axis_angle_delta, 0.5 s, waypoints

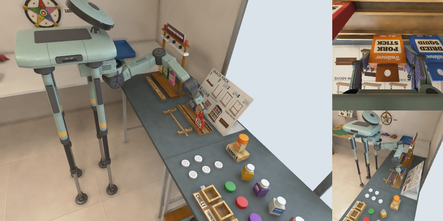R 740 -315 888, 50 -1 -86, 2 100 0, 79. Base. Camera -60 -1222 1772, 39 68 -62, 90 -44 9

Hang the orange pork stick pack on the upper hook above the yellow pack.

position: -1.7 1.1 4.8; rotation: -0.70 0.72 0.00 1.0; gripper: 7.4
